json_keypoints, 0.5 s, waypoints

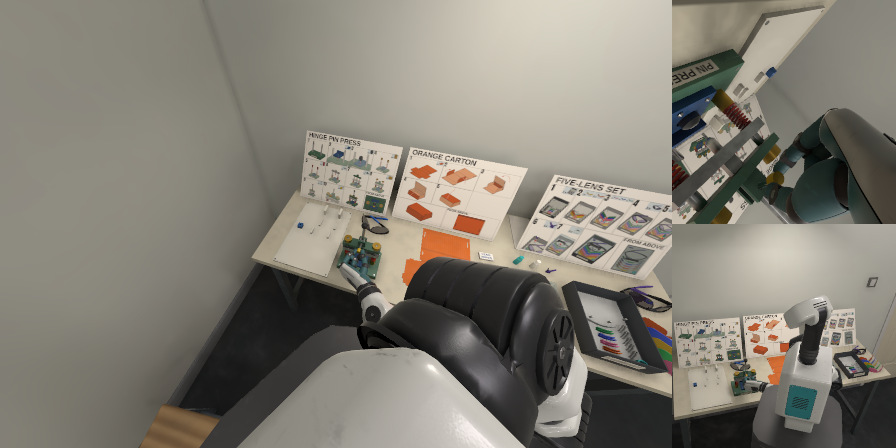R 289 -365 136, 54 -84 0, 81 52 -26, 2, tips 16 35 124, 17 58 126, 7 45 63, -10 43 56, -22 41 51. Base. Head -41 51. Camera 45 -55 763, 47 -42 -78, -66 -75 0
{"arm": {"points": [224.9, -263.5, 136.2, 280.5, -370.4, 138.8, 298.0, -359.3, 133.1], "thumb": [16.2, 35.1, 124.3], "index": [16.9, 58.3, 125.6], "middle": [6.5, 45.2, 62.7], "ring": [-10.0, 43.4, 55.7], "little": [-21.8, 41.3, 51.1]}, "base": [0.0, 0.0, 0.000], "head": [-0.723, 0.888]}

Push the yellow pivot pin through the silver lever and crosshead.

{"arm": {"points": [229.8, -272.5, 136.5, 286.0, -379.0, 138.8, 302.3, -368.6, 133.6], "thumb": [17.2, 52.0, 118.4], "index": [19.0, 41.3, 118.7], "middle": [6.5, 45.2, 62.5], "ring": [-10.2, 43.7, 55.5], "little": [-21.4, 41.3, 51.1]}, "base": [0.1, 0.0, 0.000]}
